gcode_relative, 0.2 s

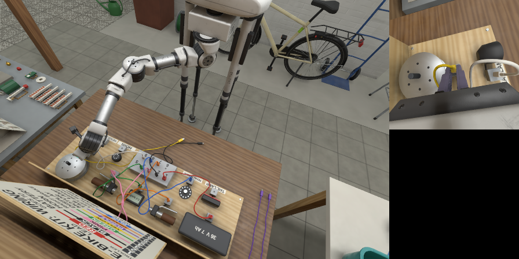R 871 -319 864, 0 -58 -82, -100 0 0, 12. Base. Camera 1041 255 1658, -54 -16 -83, -41 91 9

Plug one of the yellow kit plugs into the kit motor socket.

G91 G1 X-0.1 Y0.2 Z-3.0 A0.0 B0.0 C0.0 S0.0
